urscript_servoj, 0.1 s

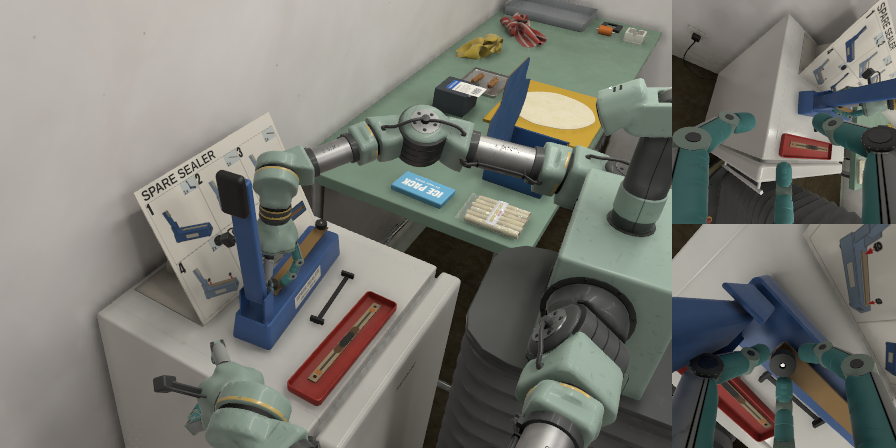R joints 99 -6 -113 49 -90 89 -85, 597 65 102, 0 8 -100, 32 -95 -7, 33, tips 0 -24 146, 22 12 147, -22 13 147. L joints 33 91 -27 106 -77 62 -51, 472 408 222, 53 -54 -65, 50 -42 76, 63, tips 0 40 146, 34 -20 147, -34 -20 147. Torso joints 370. Base. Camera 102 904 968, 32 -74 -59, -90 -44 6
servoj([1.7209, -0.1073, -1.9776, 0.8514, -1.5769, 1.5499, -1.4761]) # right
rq_move(195) # right
set_thumb([0.000, -0.024, 0.146]) # right
set_index([0.022, 0.012, 0.147]) # right
set_middle([-0.022, 0.013, 0.147]) # right
servoj([0.5779, 1.5843, -0.4788, 1.8578, -1.3390, 1.0806, -0.8882]) # left
rq_move(141) # left
set_thumb([0.000, 0.040, 0.146]) # left
set_index([0.034, -0.020, 0.147]) # left
set_middle([-0.034, -0.020, 0.147]) # left
set_torso([0.370])
set_base([0.000, 0.000, 0.0000])

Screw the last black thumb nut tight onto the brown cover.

servoj([1.7210, -0.1139, -1.9815, 0.8505, -1.5801, 1.5504, -1.4674]) # right
set_index([0.020, 0.011, 0.147]) # right
set_middle([-0.020, 0.012, 0.147]) # right
servoj([0.5773, 1.5852, -0.4796, 1.8568, -1.3365, 1.0788, -0.8909]) # left
set_base([0.000, 0.000, 0.0003])
